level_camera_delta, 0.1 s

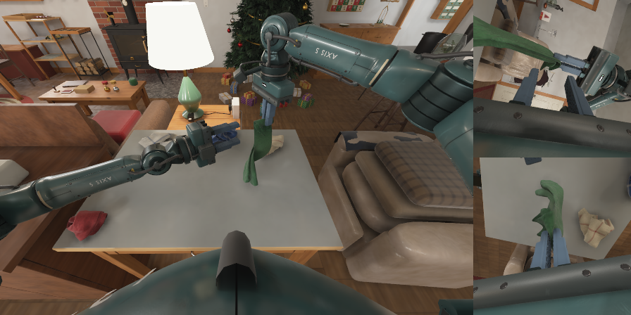R 89 280 434, 1 100 0, -47 0 88, 6. L -5 293 384, 88 0 48, -4 -100 9, 42. Base. Head 0 45. Camera 1319, 0 71 71, 100 0 0

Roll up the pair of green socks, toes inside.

R500500500500500500499 L500500500468500483500 B500500500
